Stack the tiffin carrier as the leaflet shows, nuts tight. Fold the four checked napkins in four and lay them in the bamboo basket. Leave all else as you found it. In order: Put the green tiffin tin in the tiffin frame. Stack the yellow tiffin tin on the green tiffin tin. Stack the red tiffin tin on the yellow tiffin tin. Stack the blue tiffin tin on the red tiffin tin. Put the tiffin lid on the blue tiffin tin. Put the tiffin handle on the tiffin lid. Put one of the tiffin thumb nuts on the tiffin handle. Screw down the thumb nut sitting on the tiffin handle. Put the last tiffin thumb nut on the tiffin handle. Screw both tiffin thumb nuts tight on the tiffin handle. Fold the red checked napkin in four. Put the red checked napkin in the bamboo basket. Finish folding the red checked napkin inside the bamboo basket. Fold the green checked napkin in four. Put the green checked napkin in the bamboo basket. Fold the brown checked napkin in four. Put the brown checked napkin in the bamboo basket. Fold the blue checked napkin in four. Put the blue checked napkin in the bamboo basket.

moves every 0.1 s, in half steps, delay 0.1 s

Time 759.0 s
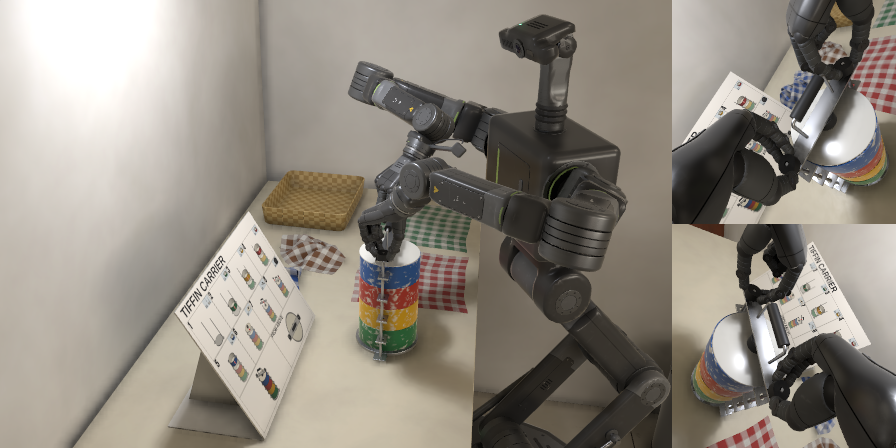C526 R534672606500600500418500443017t514530624i524560625m506563625r490543556l478542551e523620693 L524671567500600500563500423017t515468624i523435625m505437625r490457556l478458551e589623489

L503498505501520498500
hold
L503496505
hold
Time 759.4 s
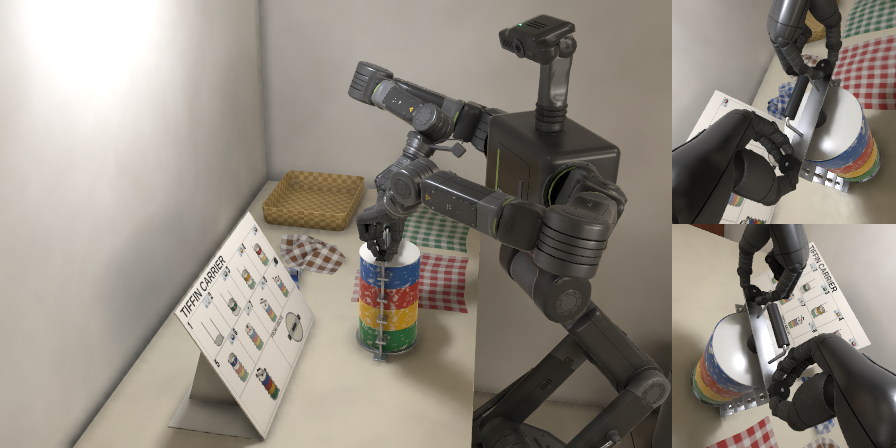C526 R534672606500600500418500443017t514530624i524560625m506563625r490543556l478542551e523620693 L524672567500600500554500416017t515469624i523435625m505437625r490457556l478458551e588625489

hold
L505496504500500500500t501491497i500504499m500504498
Lt500501500i500501500m500501500
Li500499500m500499500
Lt500501500i500498500m500498500
Lt500501500i500497500m500497500
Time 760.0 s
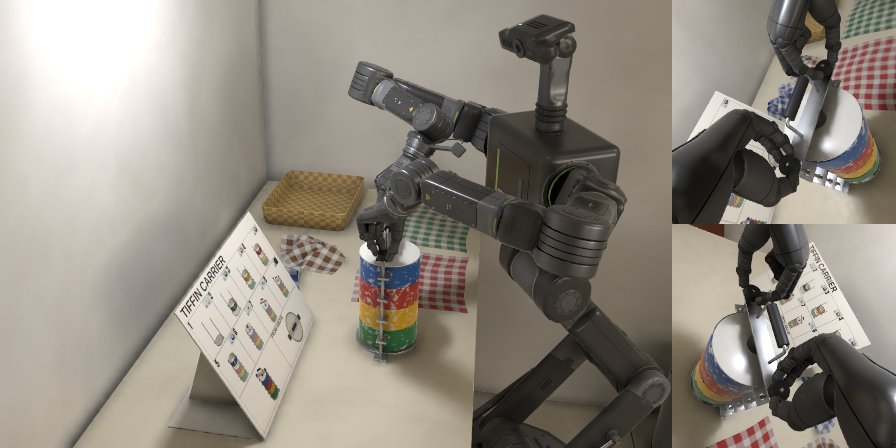C526 R533672606500600500418500443017t514530624i524560625m506563625r490543556l478542551e523620693 L524671567500600500554501416021t514471624i523434625m505436625r490457556l478458551e589625489

Lt500502500i500497500m500497500
Rt502516496 Li500499500
Li500502500
L502498501500492500500t501502500i500501500m500498500r500502502l500501501
L502498501500476500500m501498500r500502506l501502505
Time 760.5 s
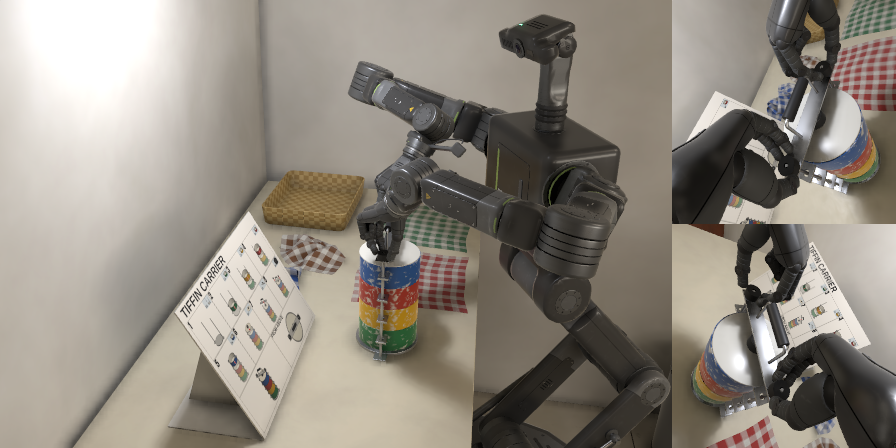C526 R534672606500600500418500443017t514530624i524560625m506563625r490543556l478542551e523620693 L524671567500600500554500416025t514473624i523433625m505433625r490457556l478458551e589625489

L502498501500454500500i500498500r500501505l500502504e514472501
L502498501498434499500t500501500r500501503l501501506
L502498501500422500500r500500505
L502498501500418500500l501500504
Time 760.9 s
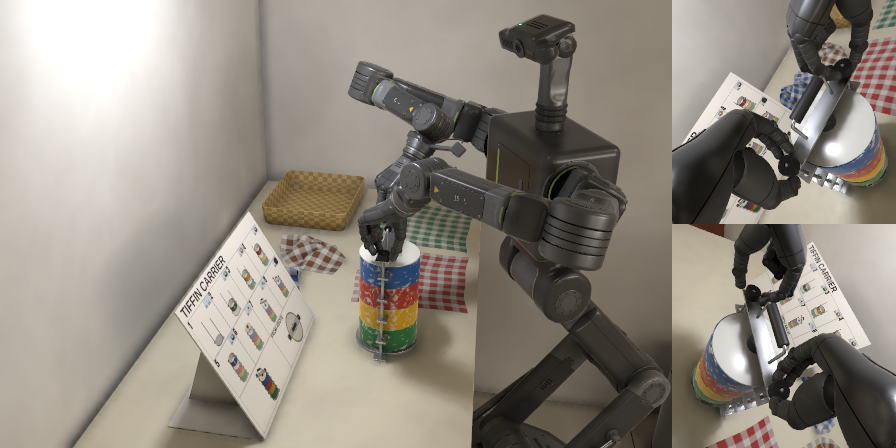C526 R534672606500600500418500443017t514530624i524560625m506564625r490543556l478542551e523620693 L524671567500600500579500438028t515474624i523432625m506431625r490460561l478461556e591618490

L502498501500416500500r500500504l500500502
L502498501500414500500
L500498503500414500500e458450548
L500498503500414500500l500500501
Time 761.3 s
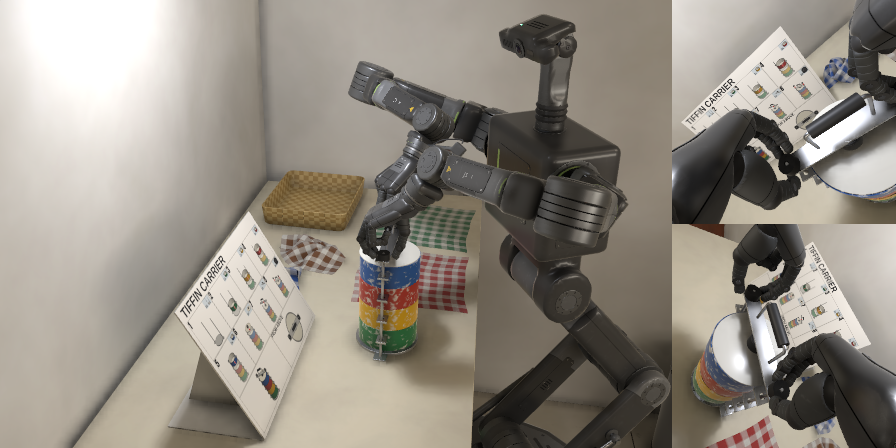C526 R534672606500600500418500443017t515530624i524561625m506564625r490543556l478542551e523620693 L525671567500600500599500489028t515475624i523432625m506431625r490460565l478461559e585611496

L500496503499414502500
L502498501500414500500
L502498501500424500500e453464567
L502498501500438500500
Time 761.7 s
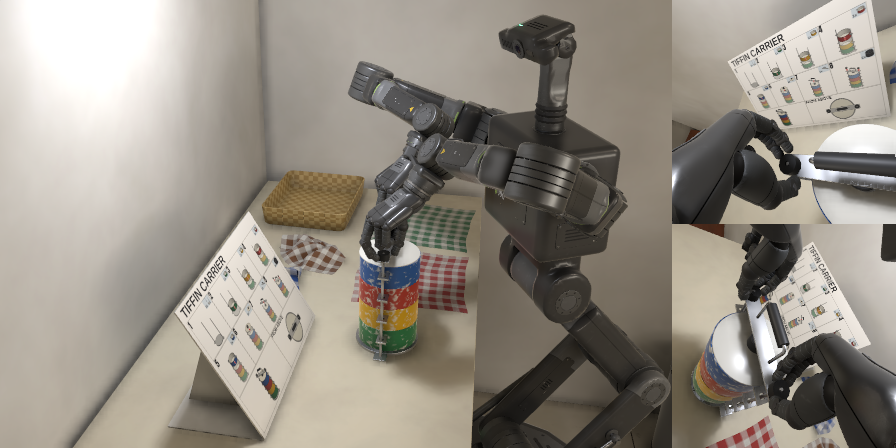C526 R534672606500600500418500443017t515530624i524561625m506564625r490543556l478542551e523620693 L524671567500600500589500545028t515475624i523431625m506431625r490460566l478461560e575603509

L502498501498460499500
hold
hold
hold
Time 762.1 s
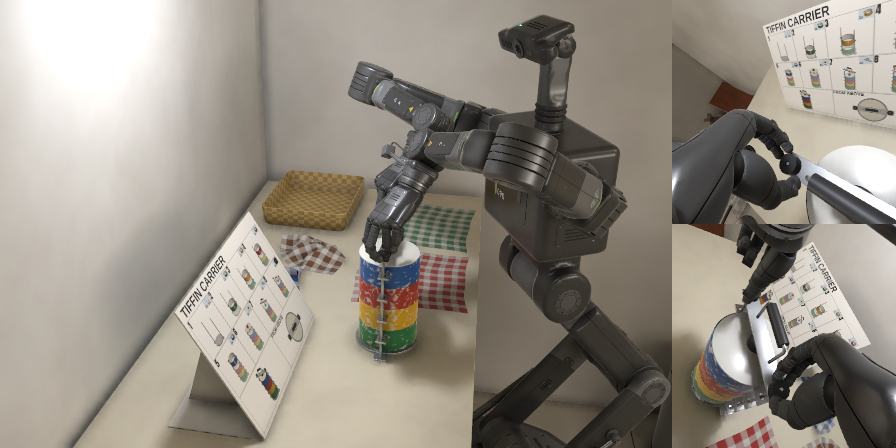C526 R533672606500600500418500443017t515530624i524561625m506564625r490543556l478542551e523620693 L524671567500600500576500565028t515475624i523431625m506431625r490460566l478461560e572601514

hold
hold
Lt500496500i500503500m500505500
hold
Lm500505500
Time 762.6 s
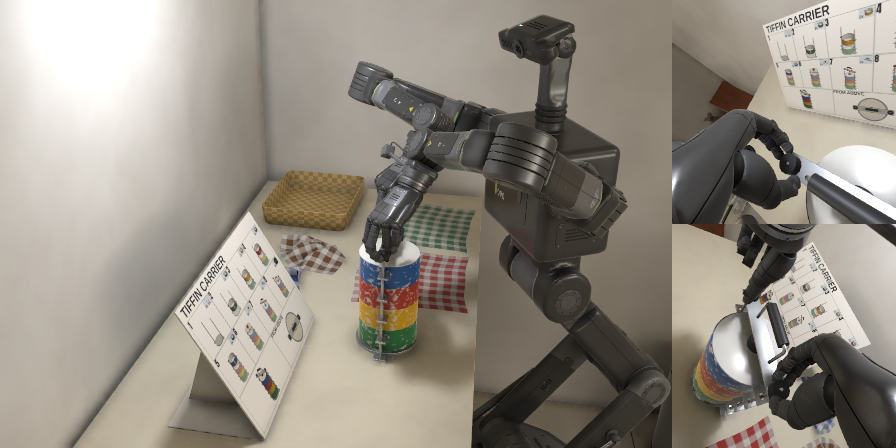C526 R534672606500600500418500443017t515530624i524561625m506564625r490543556l478542551e523620693 L524671567500600500576500565023t515472624i523433625m506435625r490460566l478461560e572601514

Lt500497500i500503500m500505500
Lt500497501i500503501m500501500
Lt500497500i500499500
Lt500497499i500501500m500503499l501500499
Lt501490496i499505498m500507497r500500498l501500498
Lt502483494i499509497m499511495r500500497l501500497
Lt502483494i499509497
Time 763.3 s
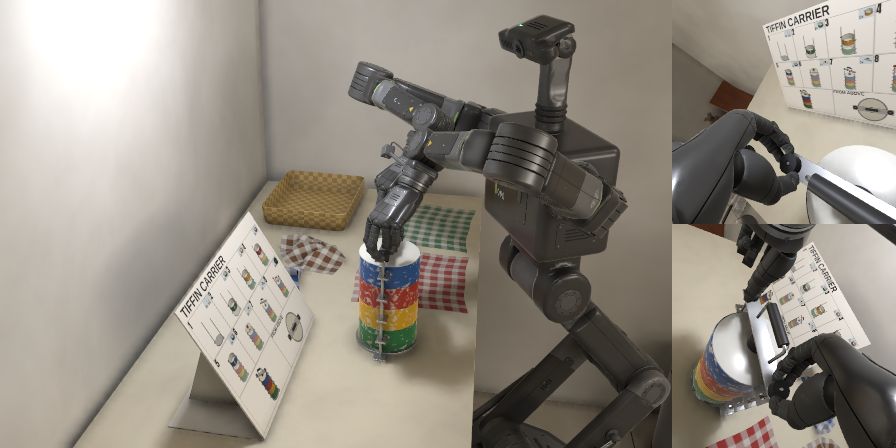C526 R533672606500600500418500443017t515530624i524561625m506564625r490543556l478542551e523620693 L524671567500600500576500565018t515469624i523435625m506437625r490460564l479460558e572601513

L502498501502506501500t502483494i499509497m499511496r500500497l500500497
L502496501502516501500r500500497
L502496501500528500500m500510497l500500498
L503496503499542502500r500500497l501499498
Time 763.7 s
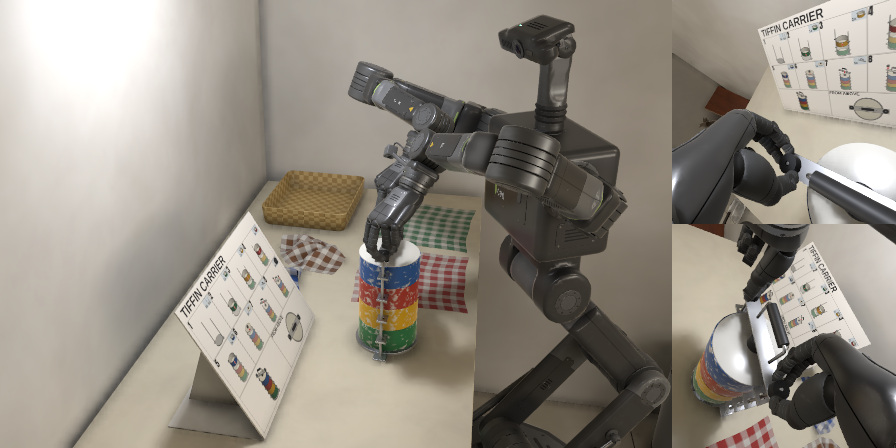C526 R534672606500600500418500443017t515530624i524561625m506564625r490543556l478542551e523620693 L524671567500600500582500557017t516468623i524435625m505438625r490460561l479460555e574602511

L503498503500552500500
L503498503500556500500t501483495r500499497l500499498e536522452
L502498501500558500500
L503496503502556501500l500500498
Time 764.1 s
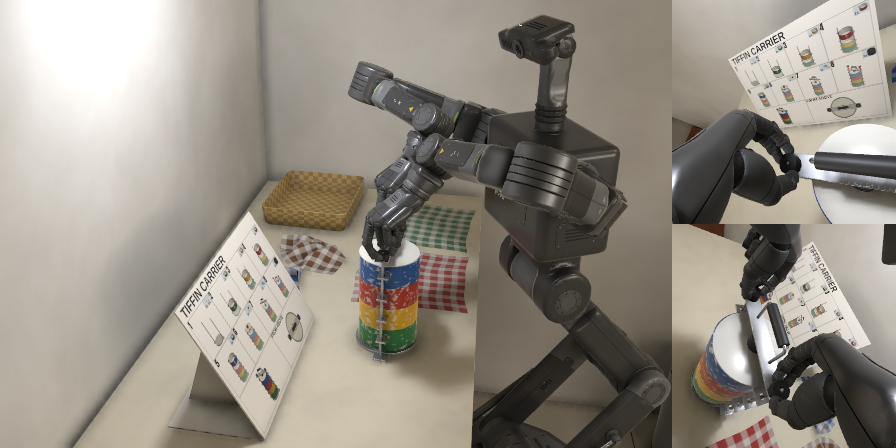C526 R534672606500600500418500443017t515530624i524560625m505563625r490543556l478542551e523620693 L524671567500600499597500524017t516468624i524435625m506438625r490459558l479459553e580606502

L503498503502556501500
L503498503500556500500r499499499l500499499e535526464
L503498503500556500500
L503498503500556500500
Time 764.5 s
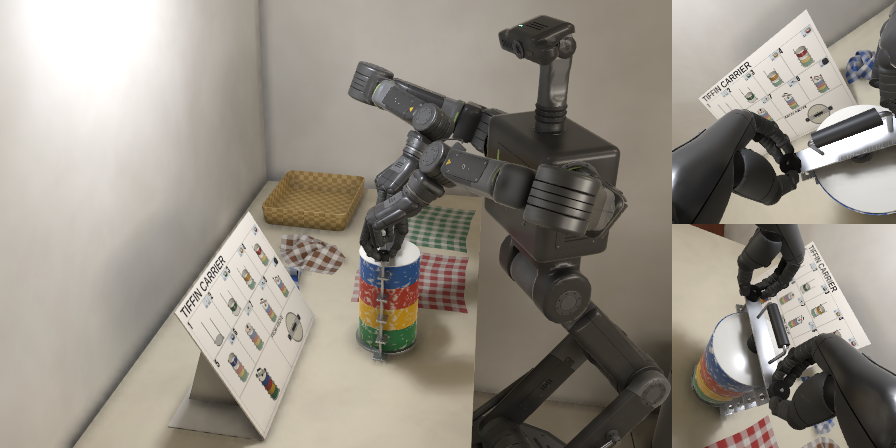C526 R534672606500600500418500443017t514530624i524560625m505563625r490543556l478542551e523620693 L524671567500600499599500486017t515468624i524435625m506438626r490459557l478459551e587612495

L503498503503556500500r500498499l500500499
L503498503501556498500
L503498503500556500500e514518486
L502498504500556500500
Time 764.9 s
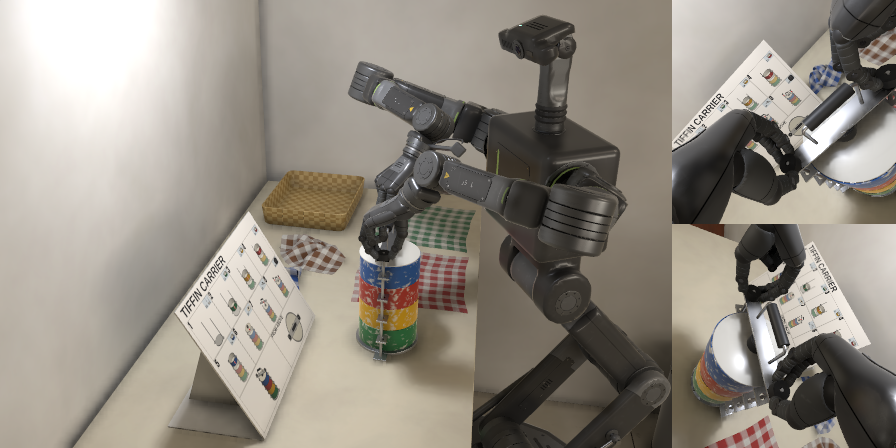C526 R534672606500600500418500443017t514530624i524560625m505563625r490543556l478542551e523620693 L524671567500600499587500451017t515468624i523435625m506438626r490457556l478459551e590617491

L502498504501556498500
L502498504501556498500
L503498505500552500500t500482494m500509496
L505496504500542500500
